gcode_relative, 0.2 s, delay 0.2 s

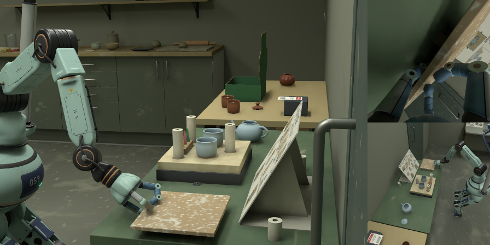R 579 -274 782, 80 -2 -60, 60 0 80, 10, tips 0 0 147, 16 9 108, -17 9 108. Base. Camera 977 -1531 1362, -24 94 -24, 97 24 -3

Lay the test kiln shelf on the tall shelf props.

G91 G1 X2.2 Y-0.9 Z-0.4 A0.0 B-0.2 C0.0 S9.8
